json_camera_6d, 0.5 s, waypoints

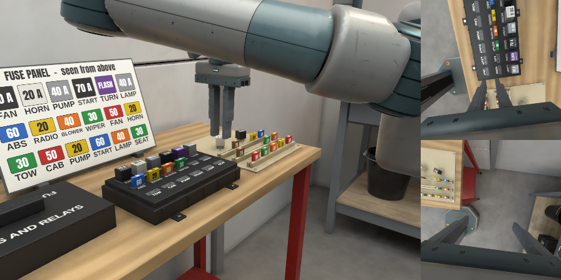R 451 -313 1165, 0 95 30, 65 -23 72, 128. L 25 -19 833, -1 95 30, -77 -20 60, 25. Base. Camera 1212, 1 -95 -31
{"right": {"position": [0.451, -0.313, 1.165], "rotation": [-0.757, -0.202, 0.622, 0.654, -0.228, 0.722], "gripper": 0.128}, "left": {"position": [0.025, -0.019, 0.833], "rotation": [-0.633, 0.227, -0.740, -0.774, -0.198, 0.601], "gripper": 0.025}, "base": [0.000, 0.000, 0.000]}

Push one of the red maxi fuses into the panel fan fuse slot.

{"right": {"position": [0.451, -0.313, 1.165], "rotation": [-0.757, -0.201, 0.622, 0.654, -0.227, 0.722], "gripper": 0.128}, "left": {"position": [0.120, 0.002, 0.900], "rotation": [-0.633, 0.232, -0.739, -0.774, -0.196, 0.602], "gripper": 0.025}, "base": [0.000, 0.000, 0.000]}
